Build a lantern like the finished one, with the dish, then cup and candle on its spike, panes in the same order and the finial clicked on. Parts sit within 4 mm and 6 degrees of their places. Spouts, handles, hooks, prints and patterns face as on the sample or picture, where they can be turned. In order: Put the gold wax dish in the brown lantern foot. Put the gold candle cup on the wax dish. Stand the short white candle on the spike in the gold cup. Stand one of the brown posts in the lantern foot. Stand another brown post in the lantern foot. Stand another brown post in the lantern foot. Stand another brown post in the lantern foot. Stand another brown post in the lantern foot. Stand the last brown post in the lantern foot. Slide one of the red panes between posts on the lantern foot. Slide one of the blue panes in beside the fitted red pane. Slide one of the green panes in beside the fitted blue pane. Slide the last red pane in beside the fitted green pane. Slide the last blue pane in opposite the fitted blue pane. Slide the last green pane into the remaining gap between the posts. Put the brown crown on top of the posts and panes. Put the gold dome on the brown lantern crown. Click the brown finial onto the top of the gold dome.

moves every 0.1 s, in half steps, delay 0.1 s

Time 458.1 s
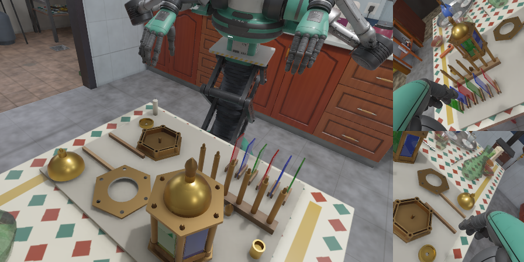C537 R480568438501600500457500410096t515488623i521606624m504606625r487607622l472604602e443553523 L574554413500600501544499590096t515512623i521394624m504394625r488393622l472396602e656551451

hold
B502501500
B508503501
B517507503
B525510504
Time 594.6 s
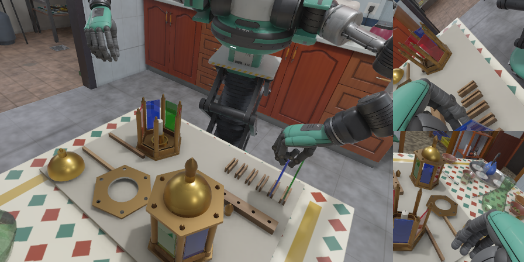C537 R444567429526596491504490401030t515524624i521569626m504569625r488570622l472572609e438521541 L567597355500600500581500441002t515462624i524446626m507445625r490460566l479461559e637539401

Lt500501500i500501500m500505500
Lt501494498i499503499m499501499
Lt502486495i498506498m499503497r500500497l500499498
Lt502481493i498508497m499505496l501500497
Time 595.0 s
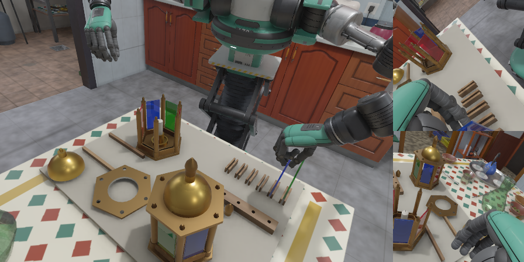C537 R444567429526596491504490401030t515524624i521569626m504569625r488570622l472572609e438521541 L567597355500600500581500441001t515462624i524447625m506446625r490460566l479461559e637539401

L500492500t502483494r500500497l501500497
L499478502i498509496m500507496r500500497l501500498
L499456502r500500497l500500498
L499438502m499507497r500500497l500500498
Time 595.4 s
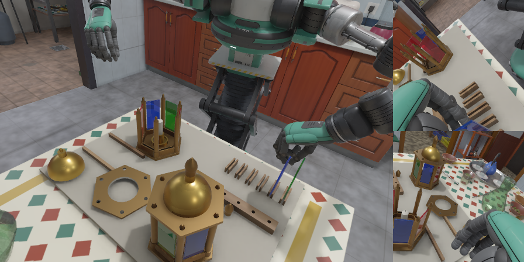C537 R444567429526596491504490401030t515524624i521569626m504569625r488570622l472572609e438521541 L567595356500600500581500441000t515460624i524447625m507446624r490460562l479461556e637539401

L484438507500504500500
L459456516500508500500i498508497r500499497l500499498e479482488
L427476523498512499500e460486480
L404492530498514499500e442496476
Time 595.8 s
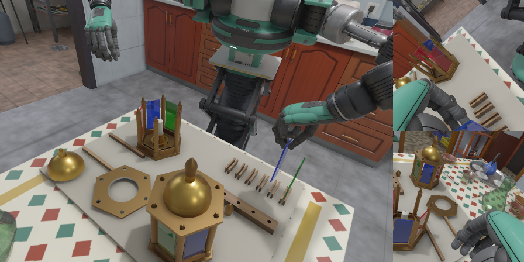C537 R444567429526596491504490401030t515524624i521569626m504569625r488570622l472572609e438521541 L561584357500600500579500438000t515460624i524447625m506446625r491460558l479460553e636536400

L391502536498518499500t502485494r499499499l500499499e428504475
L387506537498518499500e420504479
L389506539498518499500e413502481
L389504539499518502500t501485494r500499499l500499499e410502487
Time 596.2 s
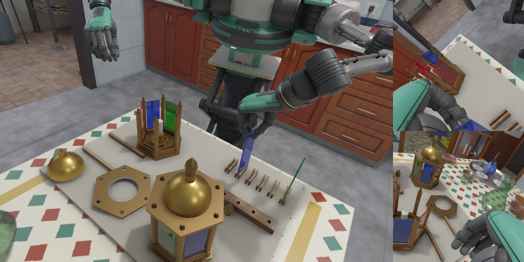C537 R444567429526596491504490401030t515524624i521569626m504569625r488570622l472572609e438521541 L536584365502600499569498428000t515460624i524447625m506446625r490459557l478459552e617535394

L389504539497518500500e401502492
L387504537497518500500e395500500
L387504537498518499500r500499499e387498509
L389506536498518499500e382498518
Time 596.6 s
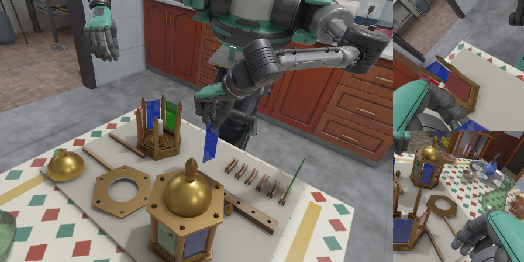C537 R444567429526596491504490401030t515524624i521569626m504569625r488570622l472572609e438521541 L516585372502600498561497421000t514460624i524447625m506446625r490458556l478458551e602535394

L391504536497518500500e381496530
L398504533497516500500
L422504527499512502500
L452512518499508502500
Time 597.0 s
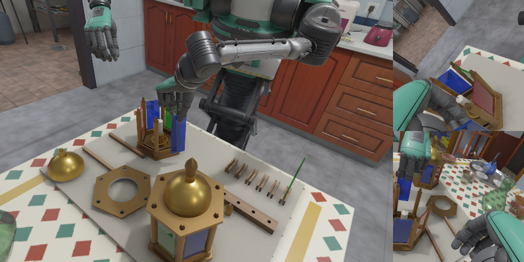C537 R444567429526596491504490401030t515524624i521569626m504569625r488570622l472572609e438521541 L495586379502600496551496414000t514460624i524447625m506446625r490457556l478458551e577535399

L478512505
hold
hold
hold
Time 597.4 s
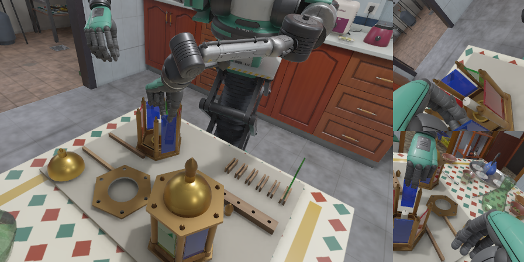C537 R444567429526596491504490401030t515524624i521569626m504569625r488570622l472572609e438521541 L490588381502600496549496413000t514460624i524447625m506446625r490457556l478458551e567535404

hold
L499500504
L498502509504500501500
L494502513509500502500
